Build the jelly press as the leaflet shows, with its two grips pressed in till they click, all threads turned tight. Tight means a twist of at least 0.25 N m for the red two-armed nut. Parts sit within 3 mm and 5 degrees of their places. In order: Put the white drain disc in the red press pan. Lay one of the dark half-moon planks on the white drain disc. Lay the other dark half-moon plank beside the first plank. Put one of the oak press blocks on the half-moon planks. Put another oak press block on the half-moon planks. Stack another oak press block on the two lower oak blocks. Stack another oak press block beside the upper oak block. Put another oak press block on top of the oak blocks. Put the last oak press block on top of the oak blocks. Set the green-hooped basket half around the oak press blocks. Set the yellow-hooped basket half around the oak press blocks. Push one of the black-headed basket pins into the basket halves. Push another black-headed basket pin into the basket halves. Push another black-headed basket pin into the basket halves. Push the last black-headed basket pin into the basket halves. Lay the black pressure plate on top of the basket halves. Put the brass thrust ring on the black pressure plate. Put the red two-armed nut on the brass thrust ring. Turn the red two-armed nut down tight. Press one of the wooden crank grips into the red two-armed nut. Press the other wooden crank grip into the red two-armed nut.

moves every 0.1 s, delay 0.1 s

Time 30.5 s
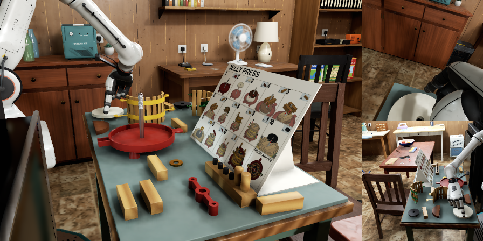C518 R416589570467594492478501598097t521484675i522643678m509562606r486557593l469555585e389465492

R500506501
R500512501501500500500
R499513500
R499510499
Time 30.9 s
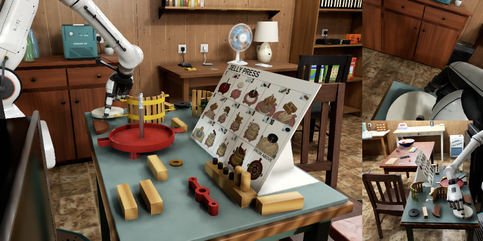C518 R416593571467594492478500598097t521484675i522643678m509562606r486557593l469555585e390466494

R500505499i500505498
R500502499i499506498
Ri499507498
Ri499507498
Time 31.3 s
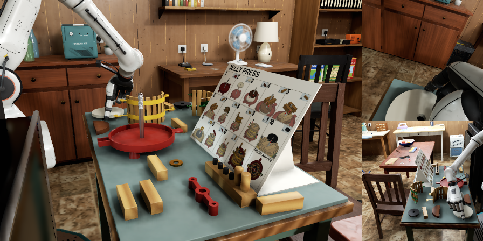C518 R416595571467594493478500598099t521484675i522646677m509562606r486557593l469555585e392467495

Ri500502499
Ri500499500
R500498499
hold
